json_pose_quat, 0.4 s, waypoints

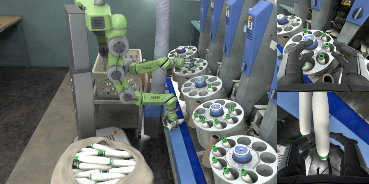R 471 -244 523, 18 6 -98, 31 -95 0, 32, tips 18 -25 146, 18 23 146, -18 23 146, -18 -24 145. L 655 -63 936, 94 28 -20, 32 -92 23, 53, tips 18 35 147, 18 -34 147, -18 -34 146, -18 34 147. Base. Camera -262 -1367 1566, 33 80 -50, 93 -36 3
{"right": {"position": [0.471, -0.244, 0.523], "rotation": [0.015, -0.984, -0.154, -0.092], "gripper": 0.032, "thumb": [0.018, -0.025, 0.146], "index": [0.018, 0.023, 0.146], "middle": [-0.018, 0.023, 0.146], "ring": [-0.018, -0.024, 0.145]}, "left": {"position": [0.655, -0.063, 0.936], "rotation": [0.018, -0.747, -0.199, -0.634], "gripper": 0.053, "thumb": [0.018, 0.035, 0.147], "index": [0.018, -0.034, 0.147], "middle": [-0.018, -0.034, 0.146], "ring": [-0.018, 0.034, 0.147]}, "base": [0.000, 0.000, 0.000]}

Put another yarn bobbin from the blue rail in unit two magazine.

{"right": {"position": [0.462, -0.211, 0.559], "rotation": [0.131, -0.966, -0.181, -0.132], "gripper": 0.018, "thumb": [0.018, -0.008, 0.140], "index": [0.018, 0.000, 0.136], "middle": [-0.018, -0.001, 0.137], "ring": [-0.018, -0.001, 0.137]}, "left": {"position": [0.614, -0.061, 0.944], "rotation": [-0.029, -0.805, -0.169, -0.568], "gripper": 0.054, "index": [0.018, -0.035, 0.147], "middle": [-0.018, -0.035, 0.146], "ring": [-0.018, 0.035, 0.147]}}
